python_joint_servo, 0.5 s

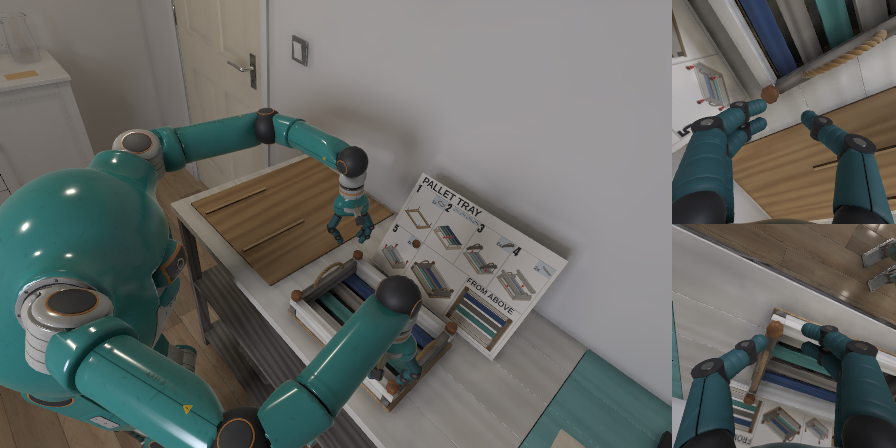R joints 95 63 -58 85 -95 96 72, 588 -256 960, 10 -1 -99, -86 50 -10, 38, tips 0 -28 145, 12 27 146, -12 27 146. L joints 104 51 -66 84 -92 93 -120, 579 131 961, 10 -2 -99, -99 -8 -10, 38, tips 0 28 146, 12 -27 147, -12 -27 147. Torso joints 428. Base. Camera 363 -626 1683, 17 74 -66, 99 -13 10
right.servo_j([1.660, 1.102, -1.006, 1.476, -1.655, 1.675, 1.261])
right.gripper.move(0.038)
right.move_thumb(0.000, -0.028, 0.145)
right.move_index(0.012, 0.027, 0.146)
right.move_middle(-0.012, 0.027, 0.146)
left.servo_j([1.814, 0.896, -1.151, 1.471, -1.601, 1.621, -2.095])
left.gripper.move(0.038)
left.move_thumb(0.000, 0.028, 0.146)
left.move_index(0.012, -0.027, 0.147)
left.move_middle(-0.012, -0.027, 0.147)
torso.move(0.428)
base.move(0.000, 0.000, 0.000)

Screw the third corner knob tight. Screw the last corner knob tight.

right.servo_j([1.634, 1.261, -0.945, 1.788, -1.664, 1.631, 1.220])
left.servo_j([1.804, 1.049, -1.093, 1.782, -1.633, 1.588, -1.722])
